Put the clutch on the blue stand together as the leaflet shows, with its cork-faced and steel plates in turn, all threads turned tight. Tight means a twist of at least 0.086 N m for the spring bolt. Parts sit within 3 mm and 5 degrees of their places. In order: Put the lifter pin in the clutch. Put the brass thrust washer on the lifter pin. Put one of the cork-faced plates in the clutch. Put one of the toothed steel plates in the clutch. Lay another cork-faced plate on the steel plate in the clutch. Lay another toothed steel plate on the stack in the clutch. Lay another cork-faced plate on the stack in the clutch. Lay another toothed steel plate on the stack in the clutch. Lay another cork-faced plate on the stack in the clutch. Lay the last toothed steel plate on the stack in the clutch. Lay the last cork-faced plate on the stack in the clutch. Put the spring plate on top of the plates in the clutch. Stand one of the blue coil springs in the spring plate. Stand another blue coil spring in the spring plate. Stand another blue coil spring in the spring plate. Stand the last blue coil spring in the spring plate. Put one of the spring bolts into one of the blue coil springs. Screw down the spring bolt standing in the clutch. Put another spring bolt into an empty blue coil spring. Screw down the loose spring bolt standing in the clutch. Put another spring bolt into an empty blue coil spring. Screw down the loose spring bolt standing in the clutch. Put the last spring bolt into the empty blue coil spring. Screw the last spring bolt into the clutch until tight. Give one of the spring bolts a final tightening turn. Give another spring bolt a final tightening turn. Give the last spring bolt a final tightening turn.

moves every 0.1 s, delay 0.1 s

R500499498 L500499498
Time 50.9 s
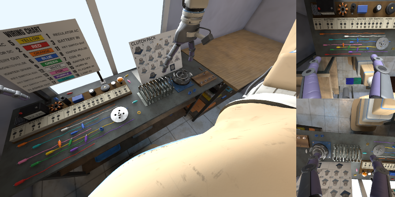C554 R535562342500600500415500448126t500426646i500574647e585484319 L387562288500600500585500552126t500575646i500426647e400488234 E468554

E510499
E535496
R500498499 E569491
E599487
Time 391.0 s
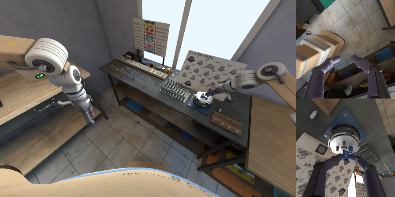C549 R608620364492588546401500484012t500486646i500515646e616556278 L433606312498599489462510592027t500522646i500478647e391516297 E508549

R502510501
R501505500
R500501498
hold
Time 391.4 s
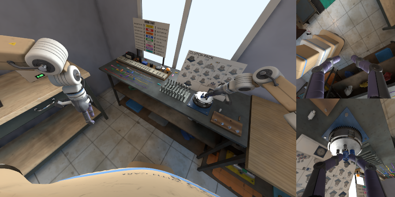C549 R608624365492588546401499484012t500486646i500515646e615557278 L433606312498599489462510592027t500522646i500478647e391516297 E508549

R500498498
hold
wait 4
R500499498
R501500497
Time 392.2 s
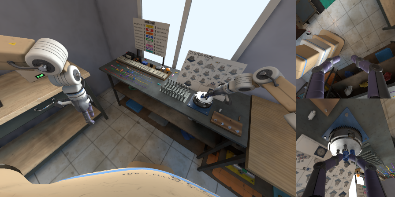C549 R608624365492588547401500484012t500486646i500515646e615557278 L433606312498599489462510592027t500522646i500478647e391516297 E508549

R500503497
R500506498
R499508498
R499509498
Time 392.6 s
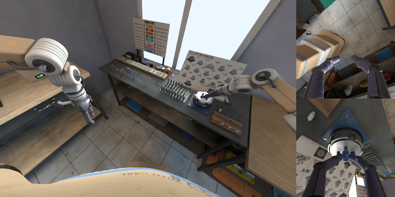C549 R609627365492588546401500484012t500486646i500515646e615558278 L433606312498599489462510592027t500522646i500478647e391516297 E508549

R499509498
R500508498
R500504498
hold
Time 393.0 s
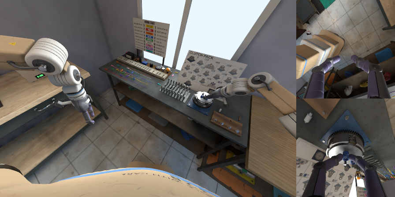C549 R609630365492588546401500484012t500486646i500515646e614560278 L433606312498599489462510592027t500522646i500478647e391516297 E508549

hold
Rt500507497i500490497
Rt500502499i500497499
Rt500499500i500501500
Rt500497500i500503500
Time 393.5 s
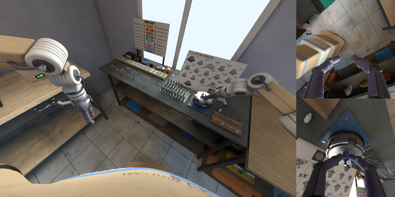C549 R609630365492588547401500484013t500486646i500515647e614560278 L433606312498599489462510592027t500522646i500478647e391516297 E508549

Rt500495500i500505500
hold
Rt500497500i500502500
Rt500498500
